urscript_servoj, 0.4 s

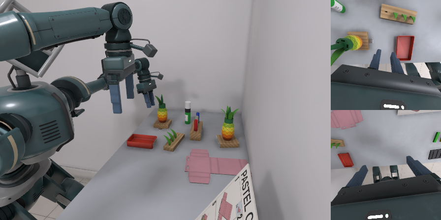R joints 147 24 -115 85 -40 98 -126, 403 -107 358, 0 0 -100, 0 -100 0, 110. L joints 60 84 -36 116 96 -101 10, 378 388 175, 18 -8 -98, -37 -93 1, 28. Torso joints 255. Base. Camera 577 -638 535, -11 93 -35, 99 11 -3
servoj([2.5606, 0.4121, -1.9994, 1.4839, -0.7005, 1.7133, -2.2064]) # right
rq_move(0) # right
servoj([1.0441, 1.4647, -0.6323, 2.0265, 1.6817, -1.7654, 0.1739]) # left
rq_move(191) # left
set_torso([0.255])
set_base([0.000, 0.000, 0.0000])

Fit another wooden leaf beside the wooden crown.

servoj([2.5603, 0.4134, -1.9997, 1.4855, -0.7010, 1.7119, -2.2060]) # right
servoj([1.1055, 1.1827, -0.7953, 2.0523, 1.4877, -1.7505, 0.4369]) # left
set_base([0.000, 0.000, 0.0002])
